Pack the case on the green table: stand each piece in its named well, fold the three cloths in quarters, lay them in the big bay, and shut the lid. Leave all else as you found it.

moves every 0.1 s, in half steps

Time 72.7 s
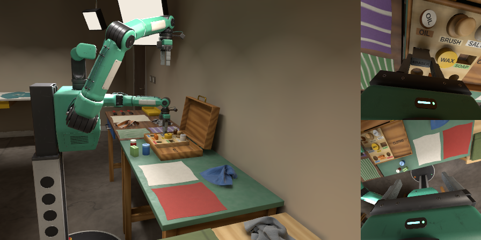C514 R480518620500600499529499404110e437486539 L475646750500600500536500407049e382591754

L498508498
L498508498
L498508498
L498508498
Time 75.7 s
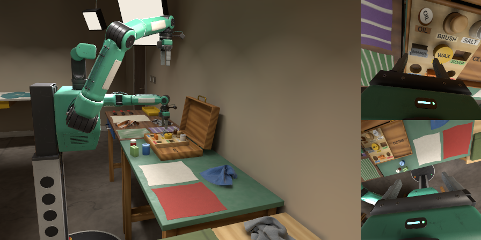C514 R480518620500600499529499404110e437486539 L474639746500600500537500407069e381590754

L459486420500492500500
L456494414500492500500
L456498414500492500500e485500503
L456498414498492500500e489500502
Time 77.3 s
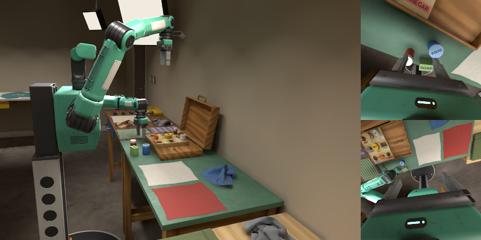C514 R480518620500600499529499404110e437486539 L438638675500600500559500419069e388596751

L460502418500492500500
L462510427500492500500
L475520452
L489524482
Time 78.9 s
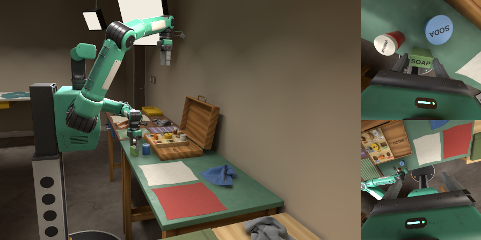C514 R480518619500600500529500404110e437486539 L431654661500600500563500422069e395607745

hold
hold
L498498498
hold
L498498498500500500495
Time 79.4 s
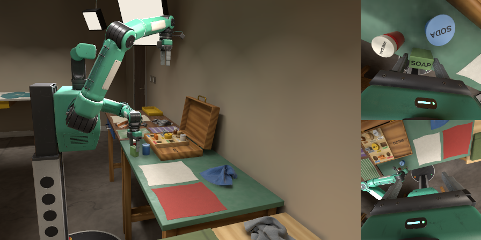C514 R480518619500600500529499404110e437486539 L431656661500600500563500422069e394608745

hold
L498498498500500500495
hold
L498498498500500500495
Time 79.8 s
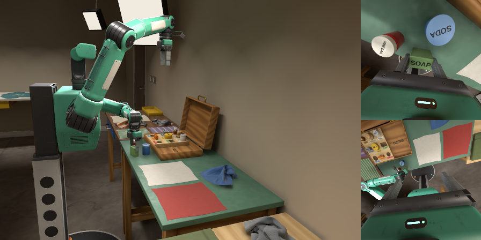C514 R480518619500600500529499404110e437486539 L431656661500600500563500422059e394608745

hold
L498498498500500500495
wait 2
L500486498
L500468498
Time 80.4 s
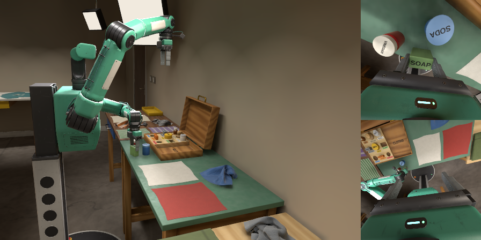C514 R480518620500600499529499404110e437486539 L431654661500600500563500422058e394608745

L498442498
L498422498
L505412503e522452504
L518416512500502500500
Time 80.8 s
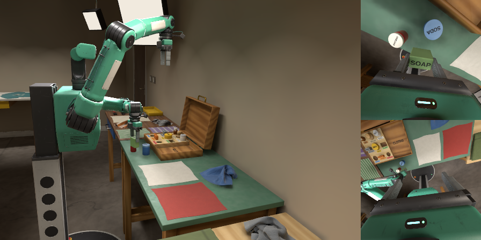C514 R480518619500600500529499404110e437487539 L432638662500600500563500422058e398601746

L538446532500506500500
L559480551500508500500
L567498561500510500500
L569498561500512498500
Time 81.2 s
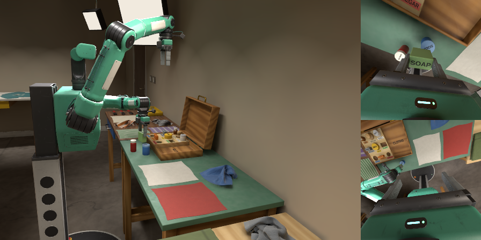C514 R480518620500600500529499404110e437487539 L442634671500600499558500419058e395595749

L569498561502512498500
L570498559502510498500
L570498559500510498500
L568498559500510498500e507492497
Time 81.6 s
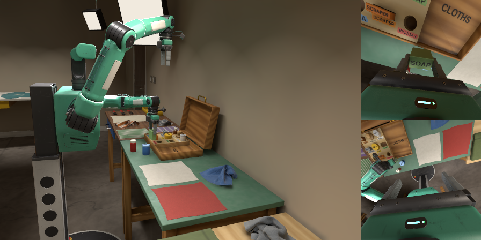C514 R480518619500600500529500404110e437487539 L459633686500600499550499414058e393594750

L568500559502510500500e513490497
L570500559502510500500
L570498559500512498500
L570496559500512498500
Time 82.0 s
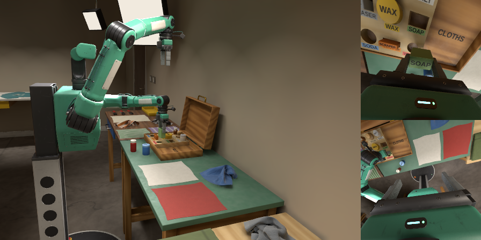C514 R480518620500600499529499404110e437486539 L473634698500600499544500410058e396593749

L568496557500510498500
L568500557502510498500
L556518546502508498500
L540536533502506498500
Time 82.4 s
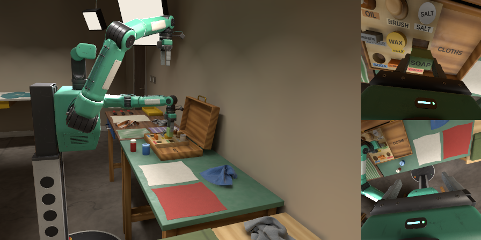C514 R480518620500600499529499404110e437486539 L488636711500600500537500407058e402593746

L521540517
L505532503e507506495
L499516496
hold
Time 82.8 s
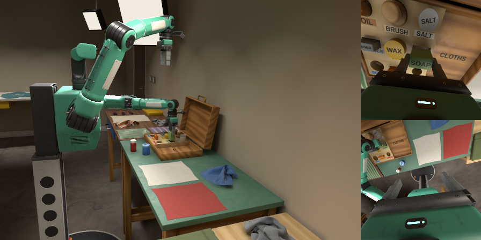C514 R480518620500600499529499404110e437486539 L490642713500600500536500407058e403594745

hold
hold
hold
L498500498500502500500
L500502498
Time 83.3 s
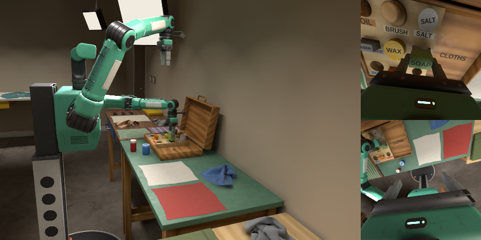C514 R480518620500600499529499404110e437486539 L490643713500600500536500407058e403594745

L500506498
L498508498
L498508498
L498506498500500500500
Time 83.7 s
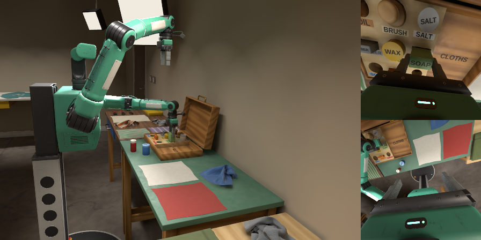C514 R480518620500600499529499404110e437486539 L490645713500600500536500407058e403595745

L498508498
L498508498
L498508498
L498508498
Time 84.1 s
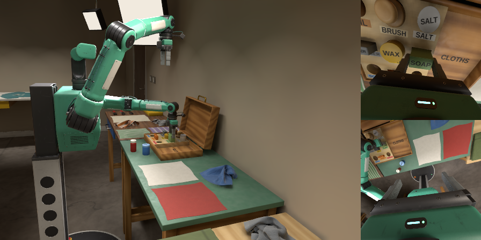C514 R480518620500600499529499404110e437486539 L490647713500600500536500407058e403596745

L498508498
L498508498
L498508498
L499508496
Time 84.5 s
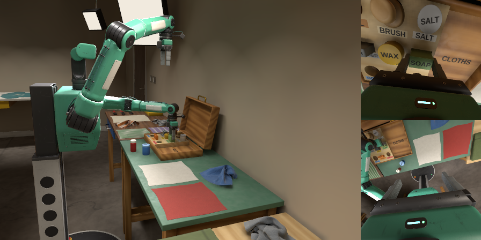C514 R480518620500600499529499404110e437486539 L490650713500600500536500407058e402597745

L499508496
L498508498
L498508498
L498508498
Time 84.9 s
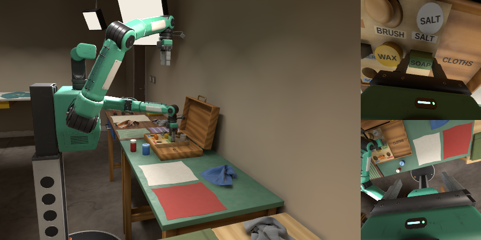C514 R480518620500600499529499404110e437486539 L490652712500600500535500407058e402598744

L498508498
L498508498
L498496498
hold
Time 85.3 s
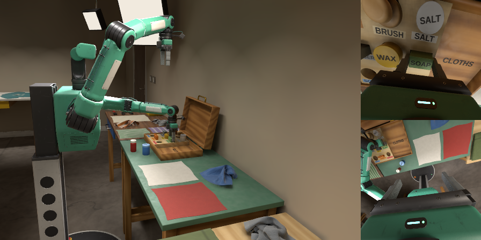C514 R480518619500600500529499404110e437486539 L490653712500600500535500406058e403599744

hold
hold
hold
hold
L498498498500500500510
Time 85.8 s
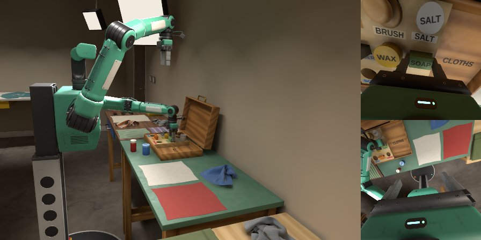C514 R480518620500600499529499404110e437486539 L490653712500600500535500407058e402599744

L498498498500500500509
hold
hold
hold
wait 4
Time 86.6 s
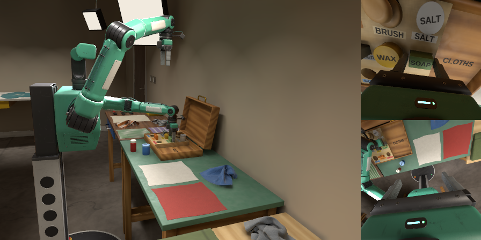C514 R480518620500600500529499404110e437486539 L490653712500600500536500407067e402599744

L498484498
L498468498
L497442495
L490428488500500500495
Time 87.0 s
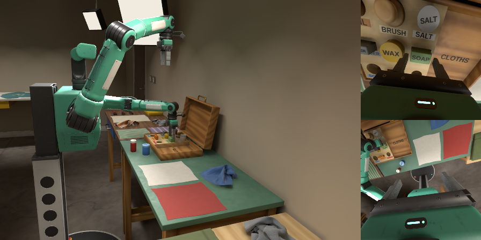C514 R480518620500600499529499404110e437486539 L490645712500600500535500406067e403597745

L470440467500502500500
L450466447500502500495
L438486434500502500500
L435494430500504500500e484502507
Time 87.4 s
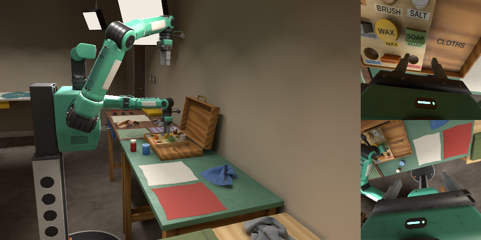C514 R480518619500600500529499404110e437486539 L479639701501600500534500406061e399595747

L433496427e489498506
L435498430500502502500
L435498430500504502500
L433498427
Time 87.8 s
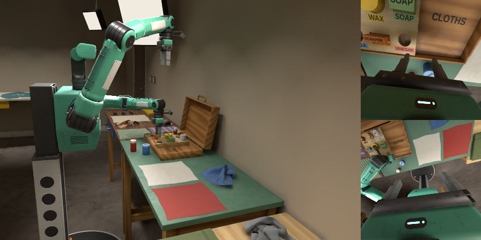C514 R480518619500600499529499404110e437486539 L465638686500600500531500405061e397595748

L435498430
L435498430498504502500
L436500432
L441504437500502500500
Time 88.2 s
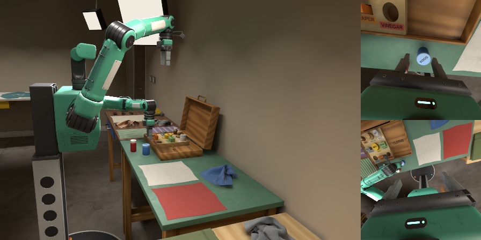C514 R480518619500600499529499404110e437486539 L452639672500600500530500404061e398598747

L463514460500502500500
L483522482
L497516495
hold
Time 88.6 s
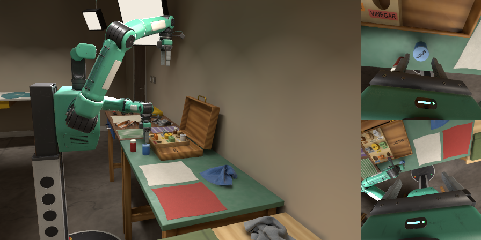C514 R480518620500600499529499404110e437487539 L448642668500600500529500404061e399601746

hold
hold
L498504498
L498512498
L498524498
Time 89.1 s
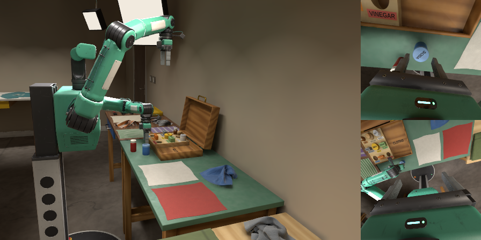C514 R480518619500600500529499404110e437486539 L448644668500600500529500404061e399601745

L498534498e496510499
L498540498
L498538498
L498528498
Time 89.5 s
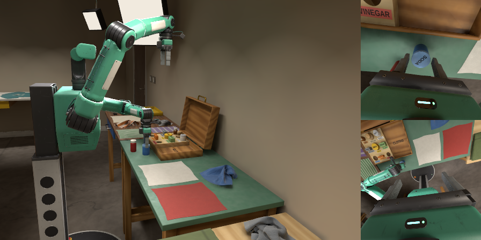C514 R480518619500600500529500404110e437487539 L448652668500600500529500404061e397604745

L498518498
L498508498502500500500
hold
hold
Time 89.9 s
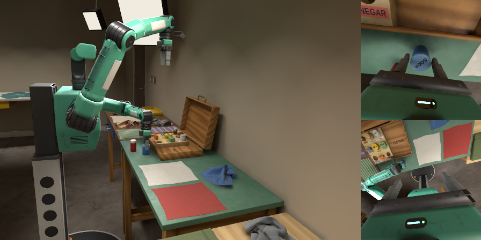C514 R480518619500600500529499404110e437487539 L449655668500600500529500404061e397605745

hold
L498498500500500500495
hold
L498498498500500500495
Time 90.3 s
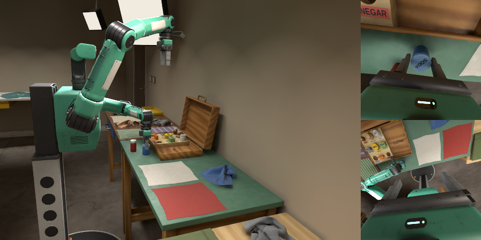C514 R480518619500600499529499404110e437487539 L448654668500600500529500404056e397605745

hold
L498498498500500500495
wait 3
L498498498500500500495
hold
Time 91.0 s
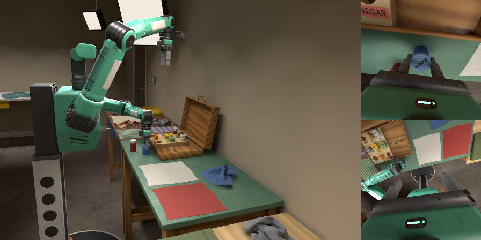C514 R480518619500600500529499404110e437487539 L448654668500600500529500404049e397605745

hold
L498486498
L498470498
L500444498
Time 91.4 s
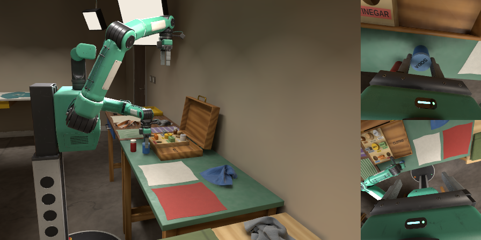C514 R480518620500600499529499404110e437487539 L448651668500600500529500404049e398604745

L500422498
L500412502
L500418512
L502444541
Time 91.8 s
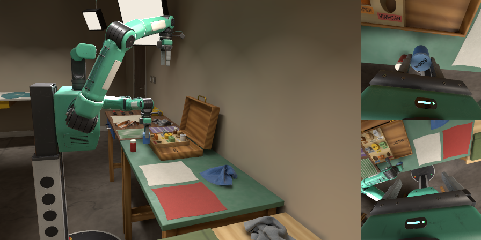C514 R480518619500600500529500404110e437487539 L449634671500600500529500404049e399597746

L504472570e447470530
L505492587
L504496589
L505498587
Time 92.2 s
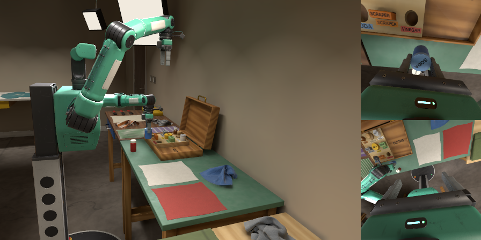C514 R480518620500600499529499404110e437486539 L450632689499600499529500404049e386592752

L507498587
L505498587
L505498587
L505498587
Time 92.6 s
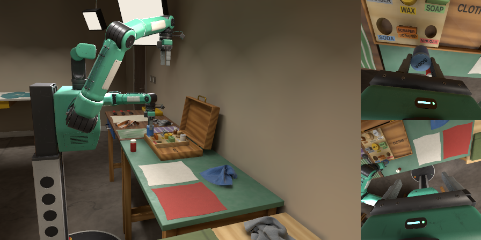C514 R480518619500600500529500404110e437486539 L451632708499600499529500404049e374590756

L504496589
L505496587
L505498587
L505498587
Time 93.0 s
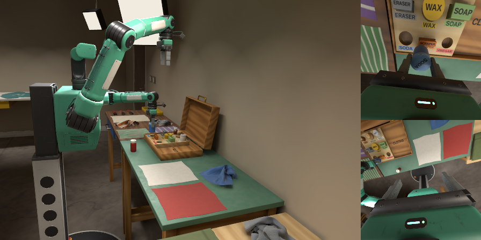C514 R480518620500600500529499404110e437486539 L452632725499600499529500404049e366588757

L505500585e483490503
L504520568e487496502
L501540545502500498500e492502500
L500542520
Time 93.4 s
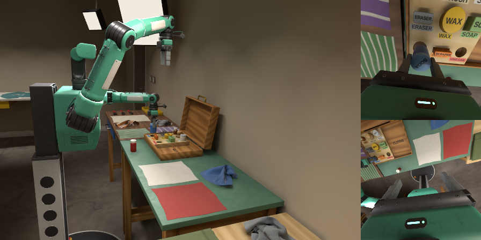C514 R480518620500600499529499404110e437486539 L453638741500600500529500404049e362587757

L499528504
L498512498
hold
L499498496
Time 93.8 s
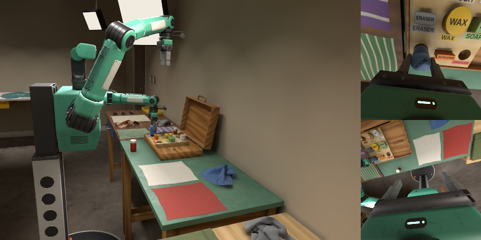C514 R480518619500600500529499404110e437486539 L453641742500600500529500404049e362587757

hold
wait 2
L498498498
L496500497
L496504497
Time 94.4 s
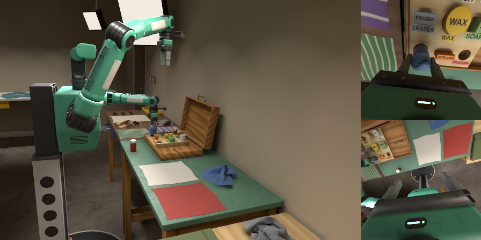C514 R480518620500600499529499404110e437486539 L453642741500600500529500404049e362588757

L498506498
L498508498
L498508498
L498508498
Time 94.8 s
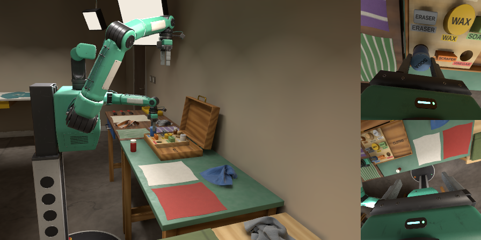C514 R480518620500600499529499404110e437487539 L453644741500600500529500404049e362588757

L498508498
L498508498
L498508498
L498508498
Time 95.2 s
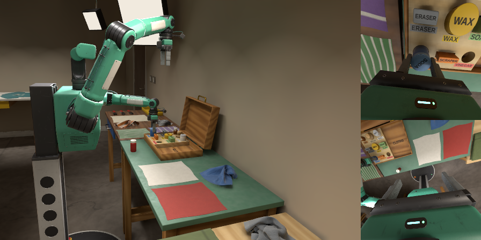C514 R480518620500600499529499404110e437486539 L453647741500600500529500404049e362589757

L498508498
L500508498
L500508498
L498508498
